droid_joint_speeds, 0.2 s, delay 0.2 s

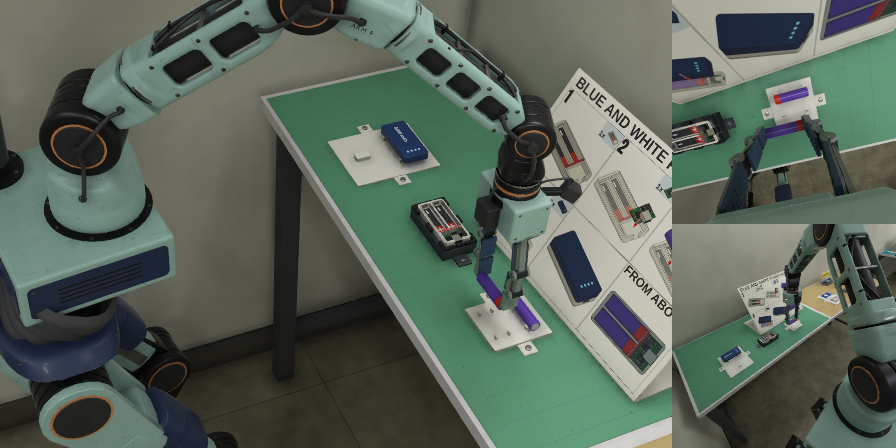R joints 33 46 2 84 -2 50 -24, 522 -298 76, 0 0 -100, -9 -100 0, 62. Torso joints 349. Base. Camera -287 -1130 1204, 39 62 -68, 87 -49 5

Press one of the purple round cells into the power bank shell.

[-0.43, -0.10, 0.00, 0.21, 0.00, -0.10, 0.44, 0.64, 0.000, 0.000, 0.000, 0.00]
